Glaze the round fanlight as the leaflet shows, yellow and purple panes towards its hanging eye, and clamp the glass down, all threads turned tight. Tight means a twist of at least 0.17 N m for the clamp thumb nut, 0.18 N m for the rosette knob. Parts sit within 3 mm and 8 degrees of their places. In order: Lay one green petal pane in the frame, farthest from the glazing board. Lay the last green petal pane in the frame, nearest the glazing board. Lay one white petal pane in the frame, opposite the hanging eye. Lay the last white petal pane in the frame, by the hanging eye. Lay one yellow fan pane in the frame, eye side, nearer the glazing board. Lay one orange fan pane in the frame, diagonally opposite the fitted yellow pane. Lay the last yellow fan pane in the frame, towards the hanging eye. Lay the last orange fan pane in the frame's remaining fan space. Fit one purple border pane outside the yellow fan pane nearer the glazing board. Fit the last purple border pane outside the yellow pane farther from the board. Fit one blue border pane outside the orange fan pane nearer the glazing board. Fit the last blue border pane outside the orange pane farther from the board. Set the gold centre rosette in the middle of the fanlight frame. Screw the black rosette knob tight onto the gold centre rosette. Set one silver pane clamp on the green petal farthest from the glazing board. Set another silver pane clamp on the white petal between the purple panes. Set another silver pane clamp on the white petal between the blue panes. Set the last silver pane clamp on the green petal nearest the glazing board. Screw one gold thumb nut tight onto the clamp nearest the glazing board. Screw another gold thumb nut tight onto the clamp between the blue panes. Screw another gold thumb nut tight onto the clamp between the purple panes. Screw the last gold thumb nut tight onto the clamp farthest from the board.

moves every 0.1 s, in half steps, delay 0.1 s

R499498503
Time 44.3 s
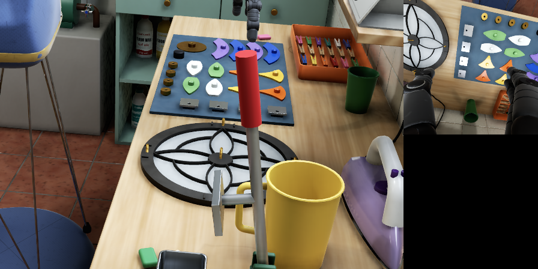C527 R538615618500600500495500600152t500408677i515590678m485590678e477504531

B498501494
R496496501 B494503480
B490505462
R492494501 B487508448
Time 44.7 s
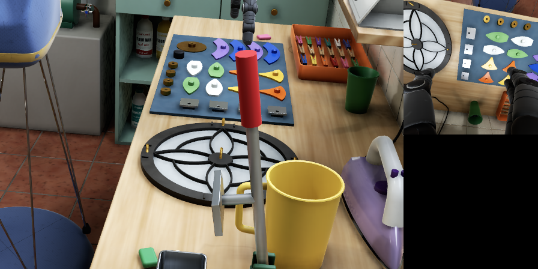C527 R534615613500600500499500600152t500408677i515590678m485590678e472504529

B484509441
B484508442
B487507451
B491505466
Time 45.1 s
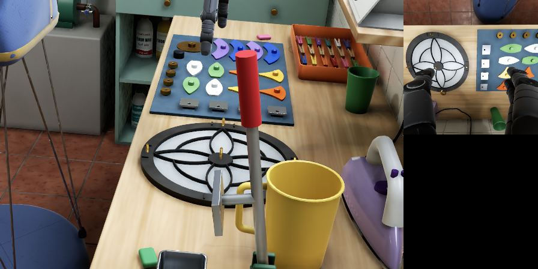C527 R514614590501600500516500599152t500408677i515590678m485590678e441504519

hold
hold
hold
hold
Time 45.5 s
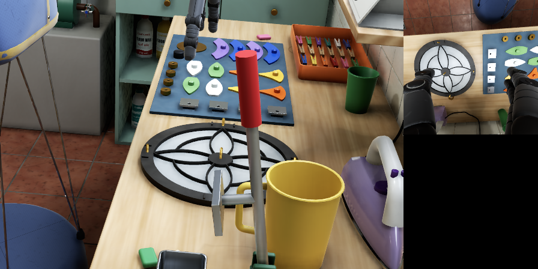C527 R510615586500600500520500598152t500408677i515590678m485590678e429504516

hold
hold
hold
hold
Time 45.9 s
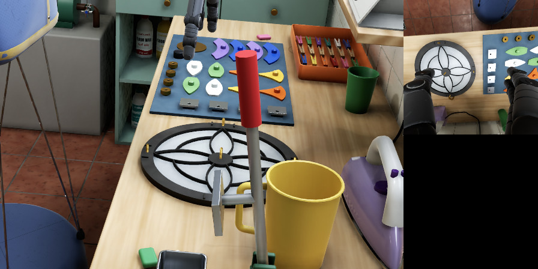C527 R509615586500600500520500598152t500408677i515590678m485590678e429504516

E502497
E513480
E529456
E542436
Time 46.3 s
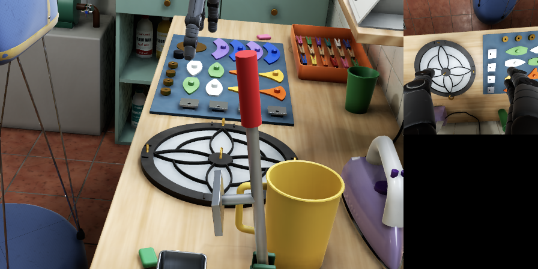C527 R510615586500600500520500598152t500408677i515590678m485590678e429504516

E542435
E529455
hold
hold
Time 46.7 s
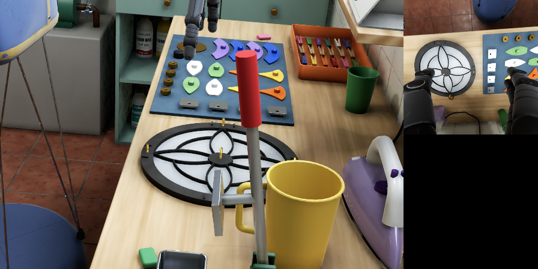C527 R510615586500600500520500598152t500408677i515590678m485590678e429504516

hold
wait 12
R498498505500498500500t500505500i500495500m500495500
R497500508t500512500i500488500m500488500
R498502514500494500500
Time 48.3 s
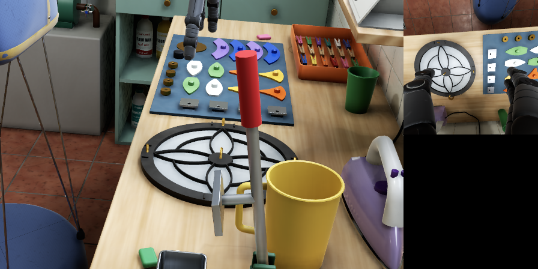C527 R510615586500600500519500598152t500409677i515589678m485589678e429504516

R497504519500492500500t500510499i500490499m500490499
R499506522500488500500t500508499i500489499m500489499
R499508527500486500500t500507500i500489500m500489500
R499510531500486500500t500506500i500488500m500488500
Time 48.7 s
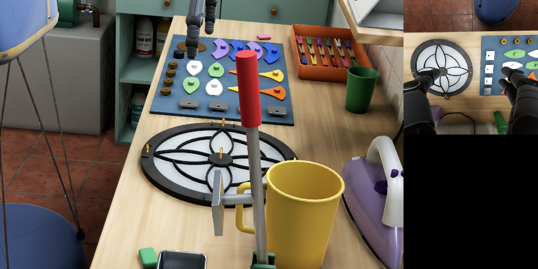C527 R509616589500600500514500599128t500423677i515574678m485574678e431504517

R499510536500484500500t500506500i500487500m500487500
R498510538500482500500t500507500i500488500m500488500
R498512538500482500500t500508500i500488500m500488500e519496513
R497512537500482500500t500509500i500488500m500488500
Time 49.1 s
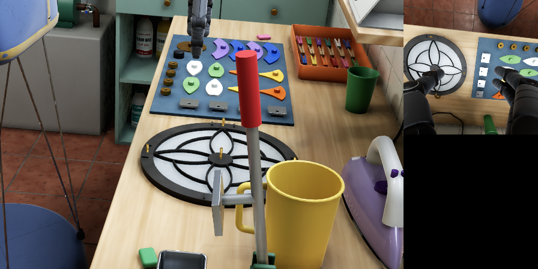C527 R509619596500600500502500600106t500431677i515559678m485559678e436504521

R497512537502482499500t500509500i500488497m500488497
R499512536502482499500t500509500i500488491m500488491
R498512534500482500500t500509500i500487485m500487485
R499512536500482500500t500510500i500488485m500488485
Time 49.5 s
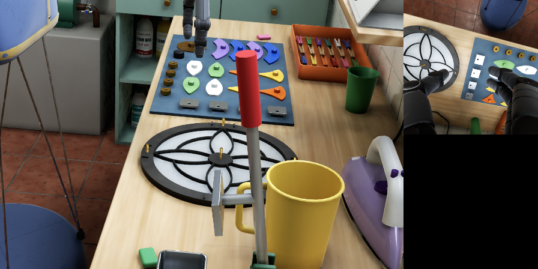C527 R509622603500600500488500599080t500441677i515544675m485544675e441503524

R498512538500482500500t500510496i500489490m500489490
R497512537502482499500t500512490i500490496m500490496
R499512536501482497500t500512485i500490499m500490499e518500516
R498512534499482498500t500513486i500495500m500495500
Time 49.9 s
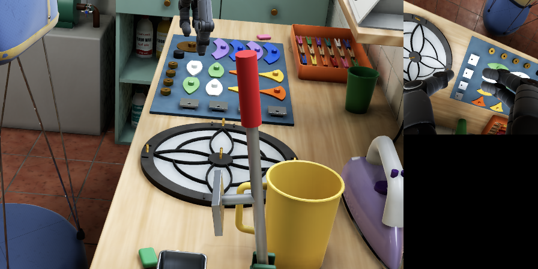C527 R509625610500600500475500597053t500454673i515530660m485530660e447504528

R497510537500482500500t500510491i500495500m500495500
R497510537500484500500t500508496i500496500m500496500
R499512536500484500500t500506499i500496500m500496500
R499514536502482499500t500505500
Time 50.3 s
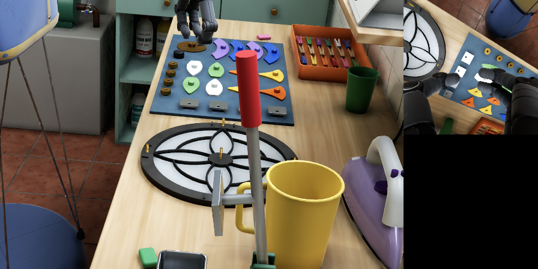C527 R509628618500600500463500593032t500468659i515523660m485523660e452503534

R499514536502482499500t500507500
R499512536500484500500
R499512536500484500500t500502500e523502522
R498514534500484500500t500501499i500498499m500498499e522504521
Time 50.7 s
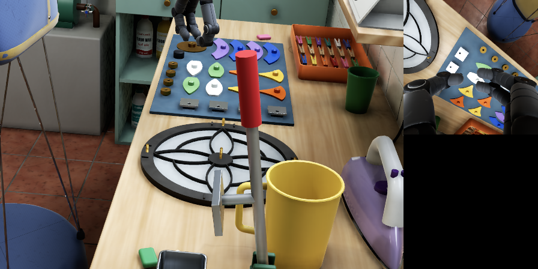C527 R509632625500600500451500587023t500475659i515521660m485521660e457504539

R497516532500486500500t500502500i500499500m500499500e523508518
R498518534502486499500t500501499i500499499m500499499e523510518
R498518534502486499500t500502500i500501500m500501500
R497516532500488500500
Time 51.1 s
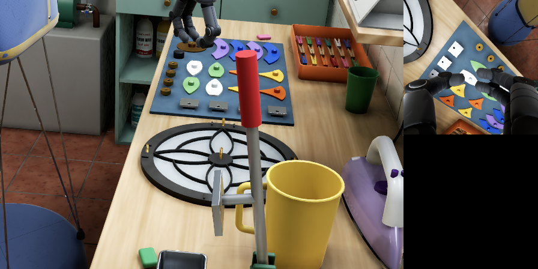C527 R509636631500600500442500581020t500477658i515520660m485520660e463504544

R498518534500488500500
R498518534500488500500
R499518531500488500500
R498516529502490499500
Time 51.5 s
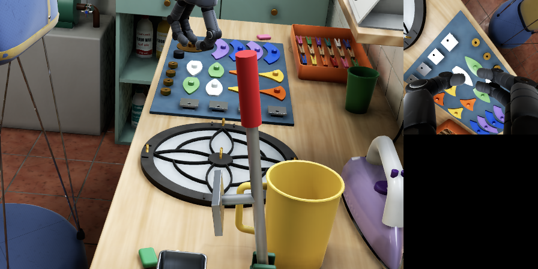C527 R509640638500600500434500575020t500478658i515520660m485520660e468506550

R498518525502490499500
R497518519500492500500
R498516514500494500500
R497516512
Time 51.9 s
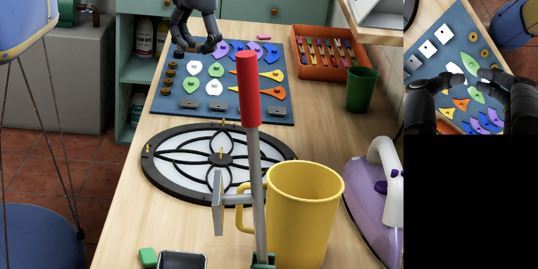C527 R509644643500600500429499571020t500478658i515521660m485521660e473508553

R497516508e509510505
R497516503
R499514503
R499514503
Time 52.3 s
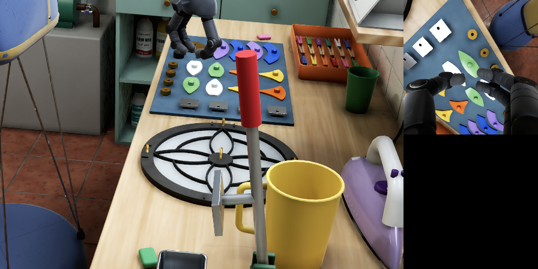C527 R509648644500600500428499570020t500478658i515521660m485521660e475510555

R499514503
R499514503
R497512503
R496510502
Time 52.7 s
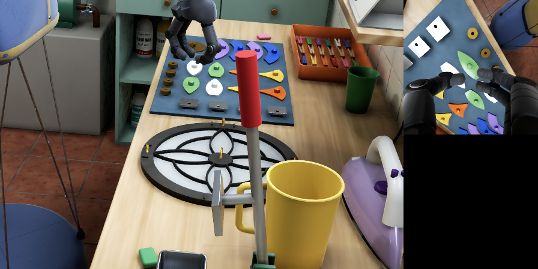C527 R509652644500600501428499570020t500478658i515521660m485521660e476512555

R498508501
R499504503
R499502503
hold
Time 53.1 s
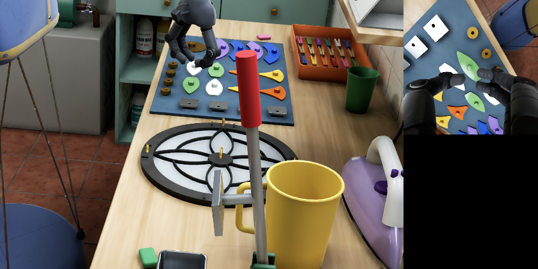C527 R509654644500600501428499570020t500478658i515521660m485521660e477514555

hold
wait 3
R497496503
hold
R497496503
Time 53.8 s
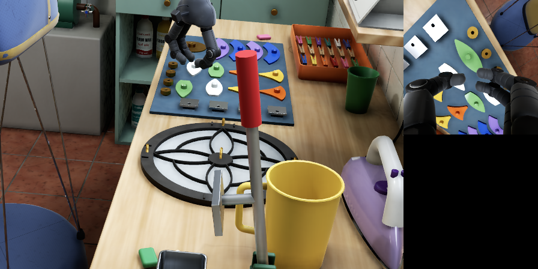C527 R509654644500600501428499570020t500478658i515521660m485521660e477514555

hold
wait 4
R497498499499510498500
R497498497499524498500
R495496494500546500500e496506486
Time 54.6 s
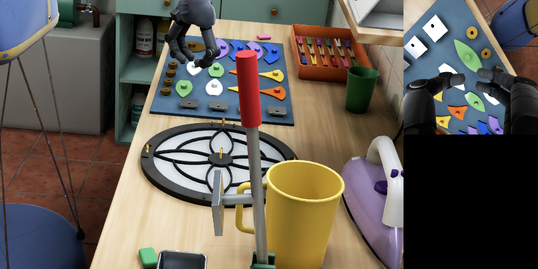C527 R508654644500600500430500571020t500478658i515521660m485521660e477514555

R493496490498564501500e495506485
R493496485498576501500e494514476
R493498484500580500500e492522473
R493500484500584500500e492520473
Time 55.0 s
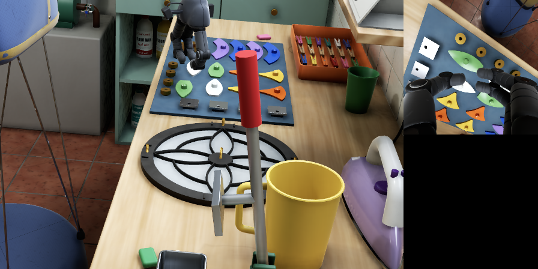C527 R507654642500600500466500594020t500478658i515521660m485521660e476515552

R492504486500582500500e496522476
R492508486498578501500e498526477
R494512487498572501500e499526478
R496520491500558500500e502528484
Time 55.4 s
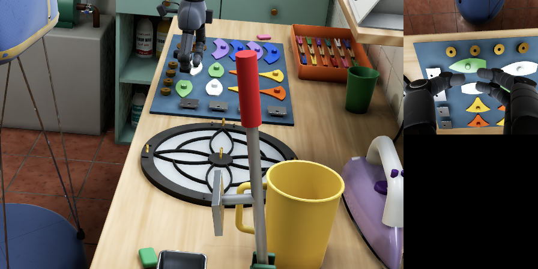C527 R506655638500600500525500597020t500478658i515521660m485521660e475519547

R496524495500538500500
R495524498500518500500
R498518501499506498500
hold
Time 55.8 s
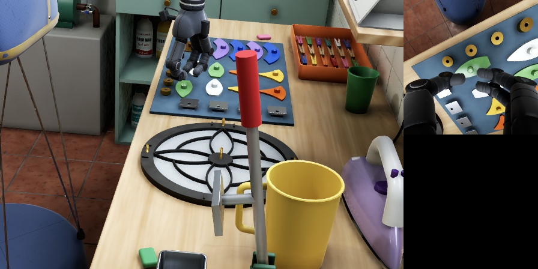C527 R506660636500600500554500584020t500478658i515521660m485521660e476524545

hold
hold
hold
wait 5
R499502503
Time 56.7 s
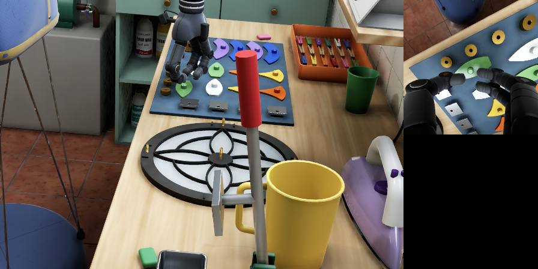C527 R506661636501600500554500584020t500478658i515521660m485521660e477525545

R499508503
R498514501
R498518501
R501518502
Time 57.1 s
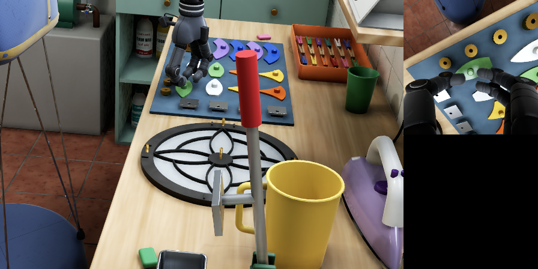C527 R506663636500600500554500584020t500478658i515521660m485521660e477526545

R499514503
R499508503
hold
R499500503
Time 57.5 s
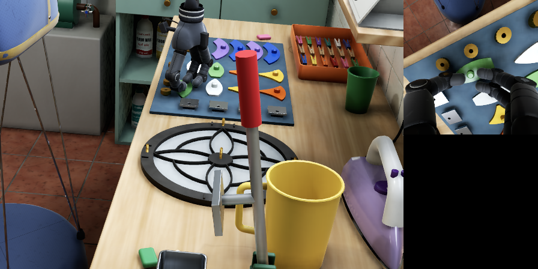C527 R506667636500600500554500584020t500478658i515521660m485521660e479529545

Rt500504500i500496500m500496500
hold
Rt500504500i500495500m500495500
Rt500503500i500495500m500495500
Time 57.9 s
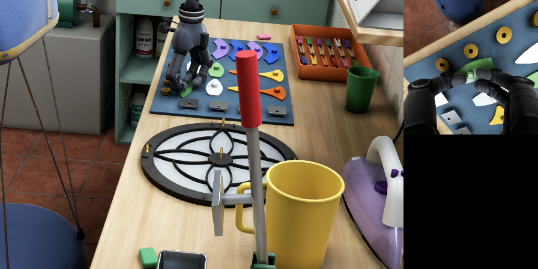C527 R506667636500600500554500584013t500481658i515518660m485518660e479529545

Rt500503500i500496500m500496500
Rt500503500i500495500m500495500
Rt500498500i500501500m500495500
Ri500501500
